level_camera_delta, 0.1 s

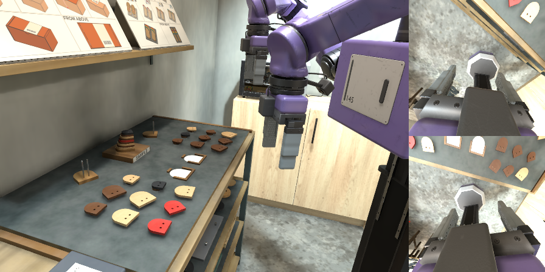R 157 135 878, 0 100 0, -11 0 99, 94. L 160 228 529, 0 100 0, -11 0 99, 94. Base. Camera 443, 2 36 93, 100 -4 0

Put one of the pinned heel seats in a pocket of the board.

R502499499500500500500 L502499500500500500500 B551502549
